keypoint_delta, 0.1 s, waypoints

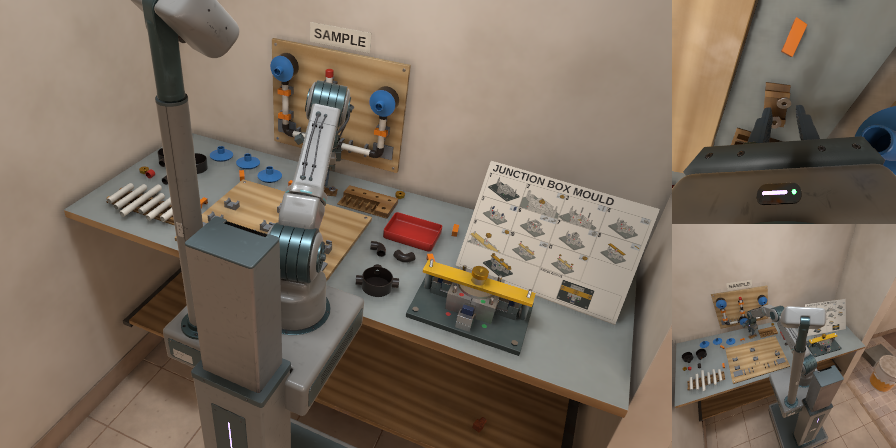R -2 970 1604, -5 99 11, -11 -12 99, 34. Base. Camera 1868, 2 58 81, 100 -4 0

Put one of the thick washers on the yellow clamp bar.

R500504502500499499499499499 B500500500
